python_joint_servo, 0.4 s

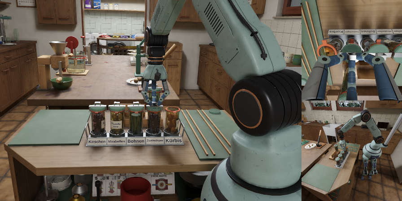R joints 92 35 96 11 55 -48, -27 -513 155, 2 7 -100, 63 -77 -5, 12, tips 0 -19 145, 15 10 145, -4 2 145. Torso joints 268. Base. Camera 407 341 465, -42 -86 -30, -90 43 3
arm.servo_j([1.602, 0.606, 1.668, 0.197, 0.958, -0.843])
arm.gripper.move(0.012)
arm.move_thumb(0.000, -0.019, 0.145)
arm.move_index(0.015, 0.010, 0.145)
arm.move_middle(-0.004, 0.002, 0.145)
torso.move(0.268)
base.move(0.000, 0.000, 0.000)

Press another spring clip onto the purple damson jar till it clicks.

arm.servo_j([1.595, 0.641, 1.670, 0.202, 0.925, -0.844])
arm.gripper.move(0.000)
arm.move_thumb(0.000, -0.013, 0.144)
arm.move_index(0.008, 0.005, 0.142)
arm.move_middle(0.002, -0.002, 0.141)
